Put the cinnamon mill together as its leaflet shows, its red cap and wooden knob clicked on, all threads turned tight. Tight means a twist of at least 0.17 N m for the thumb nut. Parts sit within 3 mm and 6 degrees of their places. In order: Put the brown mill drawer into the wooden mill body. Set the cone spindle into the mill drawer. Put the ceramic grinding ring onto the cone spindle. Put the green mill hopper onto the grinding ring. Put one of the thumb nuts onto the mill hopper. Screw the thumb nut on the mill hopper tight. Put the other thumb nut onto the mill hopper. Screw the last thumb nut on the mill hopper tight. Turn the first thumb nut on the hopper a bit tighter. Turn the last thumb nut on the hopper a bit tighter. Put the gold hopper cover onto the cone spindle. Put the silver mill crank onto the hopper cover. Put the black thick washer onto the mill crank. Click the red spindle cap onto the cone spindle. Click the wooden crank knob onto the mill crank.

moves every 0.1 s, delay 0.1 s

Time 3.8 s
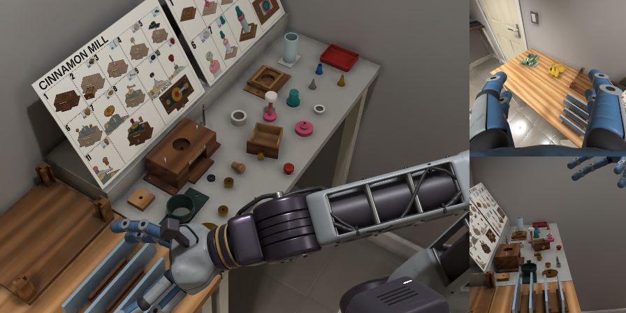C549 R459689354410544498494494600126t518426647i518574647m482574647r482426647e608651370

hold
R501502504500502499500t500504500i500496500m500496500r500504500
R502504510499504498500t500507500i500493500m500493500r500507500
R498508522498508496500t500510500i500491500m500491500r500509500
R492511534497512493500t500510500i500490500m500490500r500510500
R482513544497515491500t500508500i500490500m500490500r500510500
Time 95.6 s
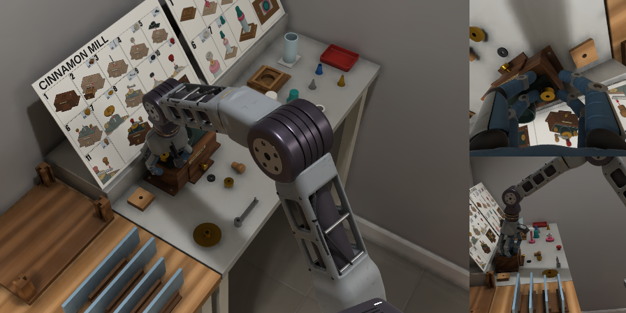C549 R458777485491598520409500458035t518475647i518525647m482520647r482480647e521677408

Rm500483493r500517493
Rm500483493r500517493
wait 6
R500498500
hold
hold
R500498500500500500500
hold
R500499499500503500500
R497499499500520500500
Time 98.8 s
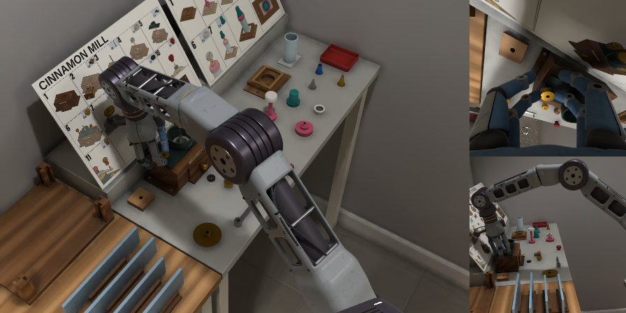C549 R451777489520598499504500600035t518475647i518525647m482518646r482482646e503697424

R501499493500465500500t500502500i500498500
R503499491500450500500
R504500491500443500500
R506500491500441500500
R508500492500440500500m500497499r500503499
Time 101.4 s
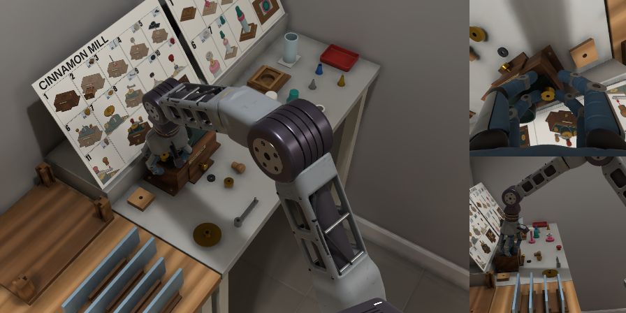C549 R458777485491598520409500459031t518477647i518524647m482518646r482482645e521677408

R490500499500551500500
R490500500500553500500
R490500503500556500500
R490500505500559500500
R492500507501561500500
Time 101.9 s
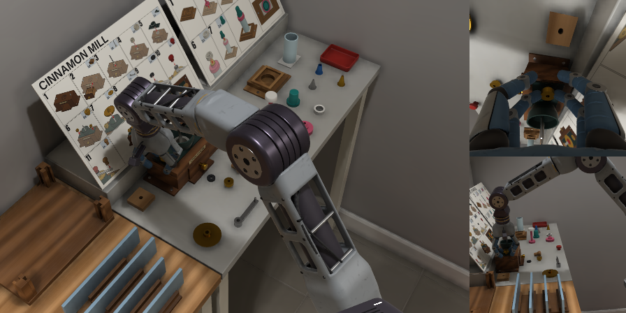C549 R453777485510598518413500549031t518477647i518524647m482517645r482482645e512683411

R493500508501561500500
R495500509501559500500
R497500510500556500500
R499499507500540500500
R500500503500519500500
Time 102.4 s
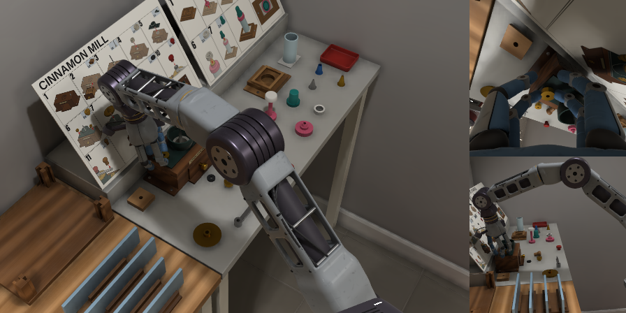C549 R451777489521598500497500600031t518477647i518524647m482517645r482482645e503695422

hold
hold
R500499500500499500500m500486495r500514495
R500499499500495500500m500494498r500506498
R500500496500478500500m500500501r500501500
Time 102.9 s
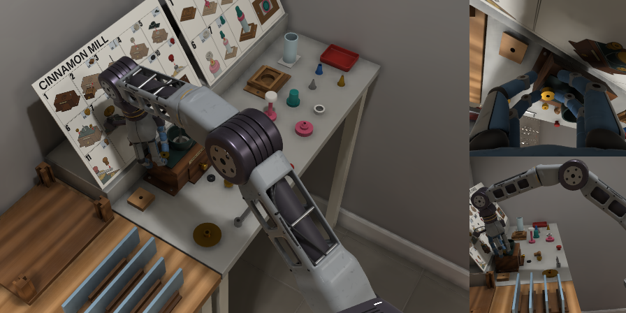C549 R451777489521598499505500600031t518477647i518524647m482517646r482482645e503697424

R501500493500459500500t500499500i500501500m500501500r500499500
R503499491500447500500
R505500491500442500500t500498500i500502500m500500499
R507500492500440500500m500501500r500499500
R508500493500440500500m500501500
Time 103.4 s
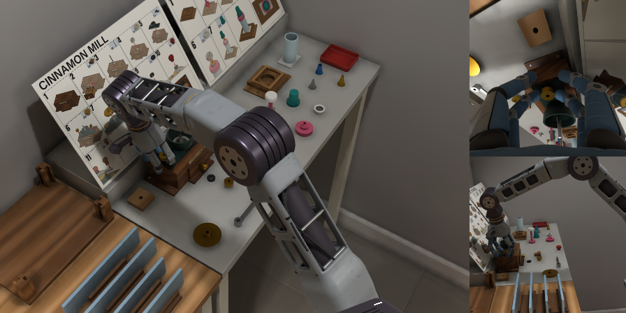C549 R452777486515598515431500572034t518475647i518525647m482519646r482480646e507689416

R509499495500441500500
R510499497499442500500
R510500500499445500500t500501500
R509500502500448500500m500503500r500498500
R507500502500464500500m500504500r500497500
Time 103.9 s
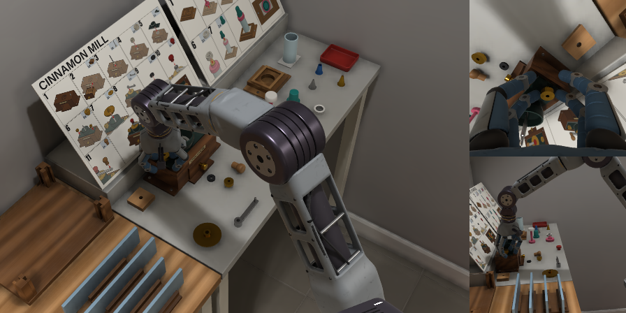C549 R456777484495598520402500480034t518475647i518525647m482520646r482479646e518679409

R503500500500484500500i500499500
hold
Rm500501501r500499501
hold
Rr500499500
hold
R500501501
hold
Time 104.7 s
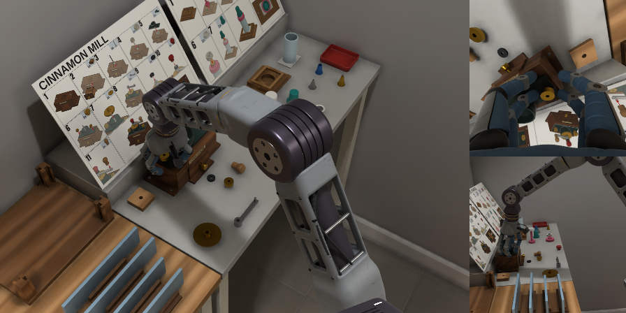C549 R458777485491598519409500458033t518475647i518525647m482524647r482476647e521677408

hold
hold
Rm500490501r500509502
Rm500482494r500500501
Rm500482494r500509501
Rm500502500r500518494
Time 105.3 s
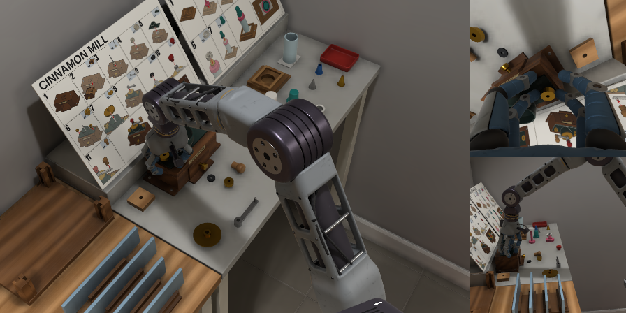C549 R457777485491598519409500458033t518475647i518525647m482518647r482479648e521677409

Rm500490500r500518494
Rm500482493r500518494
Rm500481492r500517493
hold
Rm500484493r500519492
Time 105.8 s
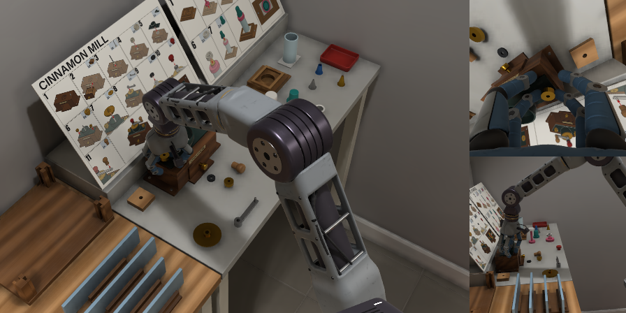C549 R458778485491598519409500458033t518475647i518525647m482517647r482482648e521677409

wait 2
R496500498500519500500
R493500498500539500500
R490500499500551500500
R490499500500554500500
R490499502501557500500
